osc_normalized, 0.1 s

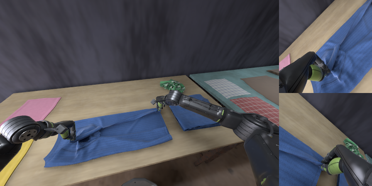R 551 -138 851, 0 0 -100, 98 21 0, 0, tips 15 37 125, 21 50 126, 3 50 125, -12 47 122, -28 50 109. L 322 339 889, -19 -5 -98, -98 2 18, 0, tips 11 -46 122, 20 -44 123, 2 -52 126, -13 -47 121, -28 -49 109. Base. Head 0 40. Camera 106 1 1370, 77 0 -64, 0 -100 0

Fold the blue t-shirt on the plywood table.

[-0.010, 0.003, -0.025, 0.000, 0.000, 0.000, 1.00, 0.000, 0.000, 0.000, 0.000, 0.000, 0.000, 0.000, 0.000, 0.000, 0.000, 0.000, 0.000, 0.000, 0.000, 0.000, -0.015, -0.004, -0.054, -0.009, 0.003, -0.015, 1.00, 0.000, 0.000, 0.000, 0.000, 0.000, 0.000, 0.000, 0.000, 0.000, 0.000, 0.000, 0.000, 0.000, 0.000, 0.000, 0.000, 0.000, 0.000, 0.000, 0.000]
